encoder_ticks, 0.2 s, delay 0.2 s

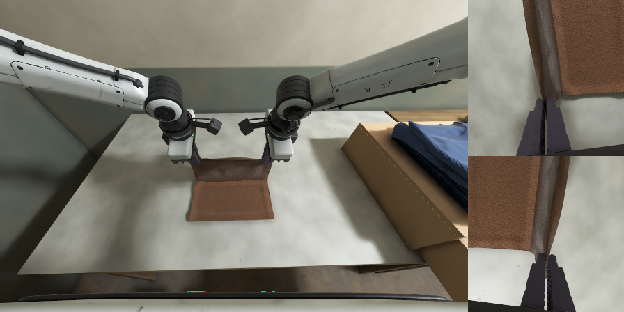R joints 121 24 -127 109 -86 56 -12, 481 -106 939, 27 1 -96, 96 2 27, 5. L joints 120 28 -126 111 92 -58 -10, 477 124 940, 27 0 -96, -96 -2 -27, 5. Torso joints 366. Base. Head 0 49. Camera 148 0 1332, 66 0 -75, 0 -100 0
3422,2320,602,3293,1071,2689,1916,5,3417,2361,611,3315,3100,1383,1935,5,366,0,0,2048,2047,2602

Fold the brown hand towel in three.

3427,2322,599,3316,1054,2684,1941,0,3422,2364,607,3341,3078,1387,1964,0,366,0,0,2048,2048,2602
